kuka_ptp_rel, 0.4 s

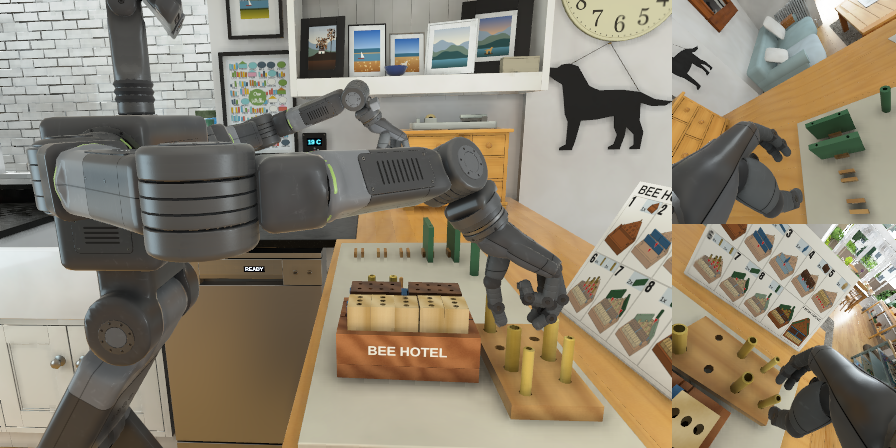R joints 91 44 -92 86 -115 62 -133, 603 -224 139, 0 1 -100, 100 4 0, 30, tips 15 25 125, 23 69 126, 6 69 126, -10 40 66, -21 39 60. L joints 112 80 -93 96 74 -78 36, 470 498 265, 1 0 -100, -94 -34 0, 44, tips 15 -17 125, 24 -76 126, 6 -76 125, -10 -40 67, -21 -39 60. Torso joints 376. Base. Camera 408 -805 404, -8 97 -23, 100 7 -2

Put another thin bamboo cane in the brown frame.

R: PTP_REL {A1 -1.15, A2 -0.28, A3 -0.30, A4 -2.05, A5 -0.46, A6 -1.19, A7 -0.22}
R: GRIP(29.4)
L: PTP_REL {A1 0.04, A2 0.09, A3 0.02, A4 0.13, A5 -0.01, A6 -0.05, A7 0.03}
L: GRIP(43.9)
